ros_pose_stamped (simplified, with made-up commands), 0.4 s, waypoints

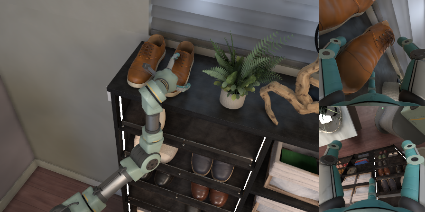R 303 -216 1503, 0 0 -100, 0 100 0, 142, tips 0 -82 147, 71 41 147, -71 41 147. L 592 484 1620, 68 66 -32, 22 23 95, 129, tips 0 72 146, 63 -36 147, -63 -37 147. Camera 118 -367 2396, 31 64 -70, 91 -41 3
right_pose: {position: {x: 0.3027, y: -0.2158, z: 1.5027}, orientation: {x: 0.000, y: -1.000, z: 0.000, w: 0.001}}
right_gripper: {position: 0.1421}
right_thumb: {thumb_x: 0.0000, thumb_y: -0.0818, thumb_z: 0.1467}
right_index: {index_x: 0.0707, index_y: 0.0408, index_z: 0.1467}
right_middle: {middle_x: -0.0707, middle_y: 0.0408, middle_z: 0.1467}
left_pose: {position: {x: 0.5915, y: 0.4841, z: 1.6202}, orientation: {x: 0.313, y: 0.750, z: 0.535, w: 0.231}}
left_gripper: {position: 0.1287}
left_thumb: {thumb_x: 0.0000, thumb_y: 0.0720, thumb_z: 0.1463}
left_index: {index_x: 0.0628, index_y: -0.0362, index_z: 0.1467}
left_middle: {middle_x: -0.0627, middle_y: -0.0365, middle_z: 0.1469}

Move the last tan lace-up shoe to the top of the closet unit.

right_pose: {position: {x: 0.3018, y: -0.2162, z: 1.5029}, orientation: {x: 0.000, y: -1.000, z: 0.000, w: 0.000}}
left_pose: {position: {x: 0.5236, y: 0.4189, z: 1.6509}, orientation: {x: 0.313, y: 0.750, z: 0.534, w: 0.231}}
left_gripper: {position: 0.1285}
left_thumb: {thumb_x: 0.0000, thumb_y: 0.0719, thumb_z: 0.1464}
left_index: {index_x: 0.0631, index_y: -0.0365, index_z: 0.1463}
left_middle: {middle_x: -0.0622, middle_y: -0.0364, middle_z: 0.1470}
